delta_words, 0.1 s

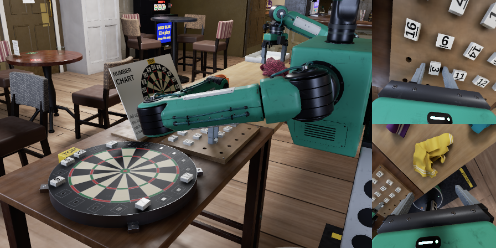R 415 289 1577, 0 100 -1, 86 0 50, 110. L 116 529 1201, 0 100 0, 39 0 92, 46. Base. Camera 545, 1 37 93, 100 -2 0

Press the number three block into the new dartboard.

R right 0 L left 1 tipaway 0 close 40 B500500500
